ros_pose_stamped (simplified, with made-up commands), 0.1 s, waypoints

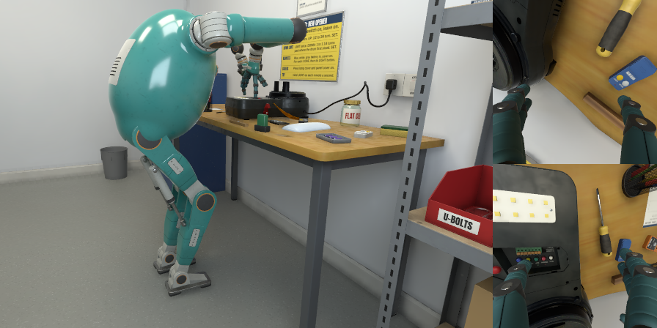R 427 107 881, 3 31 -95, 8 95 31, 126, tips 0 -75 145, 12 74 146, -12 74 146. L 545 256 884, 37 -22 -90, -38 85 -36, 126, tips 0 75 146, 12 -74 147, -12 -74 147. Base. Camera -420 -1333 936, 49 83 -26, 87 -50 3
right_pose: {position: {x: 0.4272, y: 0.1069, z: 0.8812}, orientation: {x: 0.043, y: 0.986, z: 0.158, w: 0.009}}
right_gripper: {position: 0.1261}
right_thumb: {thumb_x: 0.0000, thumb_y: -0.0753, thumb_z: 0.1453}
right_index: {index_x: 0.0115, index_y: 0.0736, index_z: 0.1464}
right_middle: {middle_x: -0.0115, middle_y: 0.0737, middle_z: 0.1464}
left_pose: {position: {x: 0.5450, y: 0.2557, z: 0.8841}, orientation: {x: -0.227, y: 0.949, z: -0.153, w: 0.158}}
left_gripper: {position: 0.1261}
left_thumb: {thumb_x: 0.0000, thumb_y: 0.0747, thumb_z: 0.1457}
left_index: {index_x: 0.0115, index_y: -0.0741, index_z: 0.1466}
left_middle: {middle_x: -0.0115, middle_y: -0.0740, middle_z: 0.1466}
base: {forward: 0.0000, left: 0.0000, turn_left: 0.000}

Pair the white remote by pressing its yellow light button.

right_pose: {position: {x: 0.4299, y: 0.0912, z: 0.9091}, orientation: {x: 0.048, y: 0.986, z: 0.158, w: 0.006}}
right_thumb: {thumb_x: 0.0000, thumb_y: -0.0748, thumb_z: 0.1450}
right_index: {index_x: 0.0115, index_y: 0.0736, index_z: 0.1465}
right_middle: {middle_x: -0.0115, middle_y: 0.0737, middle_z: 0.1466}
left_pose: {position: {x: 0.5452, y: 0.2554, z: 0.8839}, orientation: {x: -0.227, y: 0.949, z: -0.153, w: 0.158}}
left_gripper: {position: 0.1252}
left_index: {index_x: 0.0115, index_y: -0.0736, index_z: 0.1468}
left_middle: {middle_x: -0.0115, middle_y: -0.0741, middle_z: 0.1466}
base: {forward: 0.0001, left: 0.0000, turn_left: 0.000}
